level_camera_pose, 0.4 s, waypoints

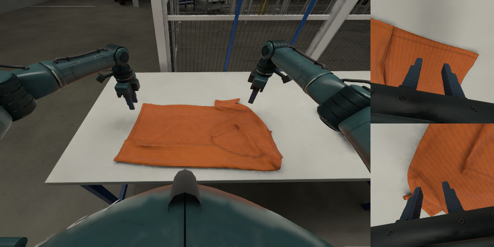R 306 407 524, 0 100 1, -50 1 -87, 37. L -230 411 489, -1 100 0, 4 0 100, 37. Base. Head 0 48. Camera 1336, 0 74 67, 100 0 0
R577602381500600501450501413037 L443603372499600500504500600037 B500500500 E500500

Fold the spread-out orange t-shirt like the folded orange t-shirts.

L442603373499600499504501600037 B598486499
